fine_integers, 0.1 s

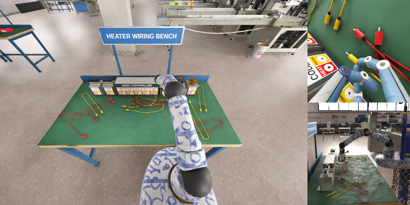R 660 -13 29, 4 -49 -87, -9 87 -49, 14, tips 0 27 100, 7 2 142, -11 2 143. Base. Head 0 49. Camera 19 151 711, 66 0 -75, 0 -100 0
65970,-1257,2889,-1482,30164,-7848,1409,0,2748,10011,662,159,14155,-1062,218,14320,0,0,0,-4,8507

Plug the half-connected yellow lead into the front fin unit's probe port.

65799,-1225,5158,-4599,29439,-7659,35,0,2757,10054,-139,-78,13693,-384,226,14034,-4,-2,0,5,8510
